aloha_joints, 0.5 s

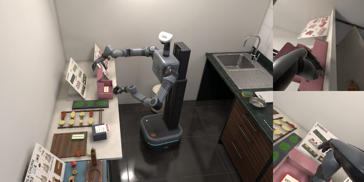R joints 64 46 -39 99 46 -99 60, 663 -157 298, -2 0 -100, 98 -21 -2, 96, tips 17 -13 122, 29 106 123, 6 107 125, -18 107 121. L joints 39 39 -78 103 -30 -31 51, 528 -82 32, 67 -13 -73, -26 88 -40, 0, tips 16 -40 123, 24 -51 125, 6 -50 124, -13 -51 121. Torso joints 589. Base. Camera 884 1717 1475, -24 -75 -61, -96 29 3
[0.678, 0.681, -1.362, 1.804, -0.521, -0.548, 0.884, 0.00, 0.016, -0.040, 0.123, 0.024, -0.051, 0.125, 0.006, -0.050, 0.124, -0.013, -0.051, 0.121, 1.116, 0.798, -0.681, 1.725, 0.796, -1.724, 1.056, 1.00, 0.017, -0.013, 0.122, 0.029, 0.106, 0.123, 0.006, 0.107, 0.125, -0.018, 0.107, 0.121, 0.589, 0.000, 0.000, 0.000]

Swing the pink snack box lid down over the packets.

[0.678, 0.680, -1.363, 1.803, -0.520, -0.548, 0.884, 0.00, 0.018, -0.043, 0.122, 0.024, -0.049, 0.124, 0.006, -0.049, 0.123, -0.013, -0.052, 0.121, 1.057, 0.799, -0.698, 1.746, 0.756, -1.675, 1.068, 1.00, 0.017, -0.013, 0.122, 0.029, 0.106, 0.124, 0.006, 0.107, 0.125, -0.018, 0.107, 0.121, 0.589, 0.000, 0.000, 0.000]
